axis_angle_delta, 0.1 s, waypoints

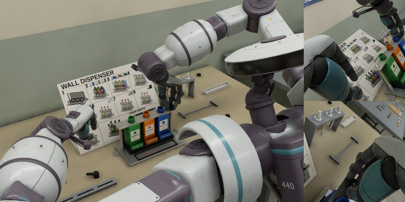R 625 23 956, 0 -1 -100, 30 -96 1, 13, tips 22 43 153, 35 76 155, 9 77 155. L 515 389 1013, 40 -30 -87, -68 54 -50, 4, tips 21 -41 153, 24 -76 155, 8 -54 93. Base. Camera -383 575 1671, 77 -36 -52, -43 -90 -2

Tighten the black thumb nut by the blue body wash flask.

right position: -0.2 0.0 0.1; rotation: 0.58 0.58 0.58 0.2; gripper: 1.7; thumb: 0.0 -0.3 0.0; index: 0.0 0.1 0.0; middle: 0.0 0.1 0.0
left position: 0.0 0.0 0.0; rotation: -0.12 -0.22 0.97 0.9; gripper: 0.5; thumb: 0.0 -0.1 0.0; index: 0.0 0.0 0.0; middle: 0.0 0.0 0.0
base: 0.0 0.0 0.0
